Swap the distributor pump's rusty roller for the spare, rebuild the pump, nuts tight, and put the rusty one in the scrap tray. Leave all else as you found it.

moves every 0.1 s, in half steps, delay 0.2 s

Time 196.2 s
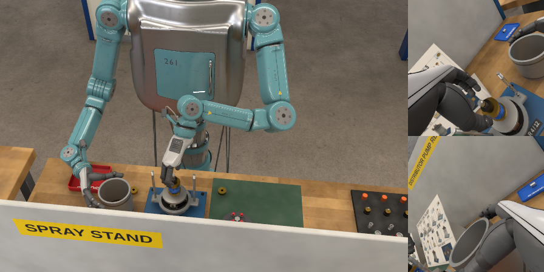C546 R430772454596504473473500404096t515479618i521615619m504615620e409749555 L479756457500600500536500593052t515486624i524419625m506420625e559726490

R481462505
R490480503 L500502500
hold
hold
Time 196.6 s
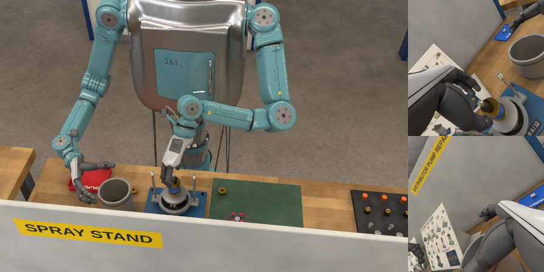C546 R425763456596504473473500404096t515479618i521615619m504615620e403747559 L479756457500600500536500593052t515486624i524419625m506420625e559726490

R500500500
hold
L500510500
L499526502
L500542503
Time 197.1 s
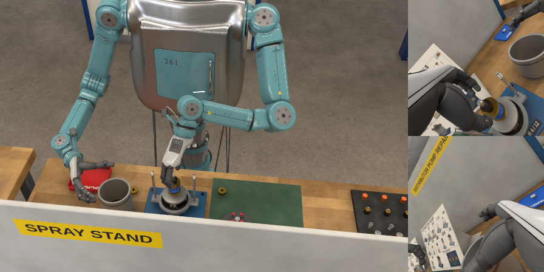C546 R424762456596504473473500404096t515479618i521615619m504615620e403747560 L479756457500600500536500593052t515486624i524419625m506420625e559726490

L500550500t500497500i500502500m500502500
L500546500t500495500i500505500m500505500
L500532500t500495500
L502516501t500496500i500505500m500505500
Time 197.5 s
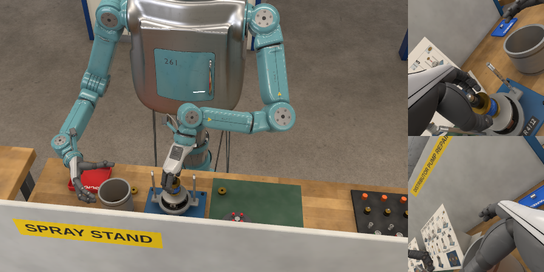C546 R424762456596504473473500404096t515479618i521615619m504615620e403747560 L479764458500600500536500593051t515486624i524420625m506420625e559729493

Lt500496500i500505500m500505500
L500500500i500505500
Lt500496500i500505500m500504500
Lt500496500i500505500m500504500
